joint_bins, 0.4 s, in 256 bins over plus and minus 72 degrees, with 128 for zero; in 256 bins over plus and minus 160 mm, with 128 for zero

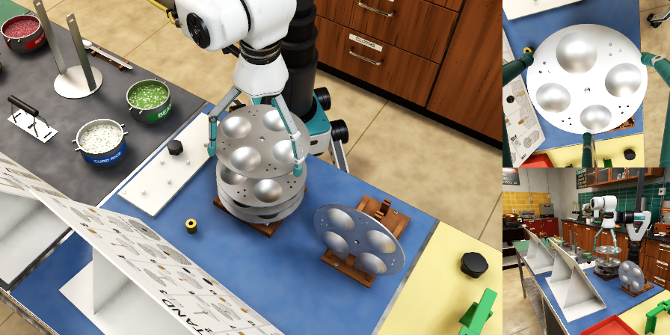R joints 110 47 -94 68 -83 100 115, 641 -303 172, -1 2 -100, 6 100 2, 161, tips 0 -86 200, 75 45 199, -75 46 200. Torso joints 286. Base. Camera 1222 -485 879, -59 17 -79, 28 96 0

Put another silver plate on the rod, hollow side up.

127 128 128 128 128 127 128 213 128 128 128 128 128 128 128 128 128 128 128 128 128
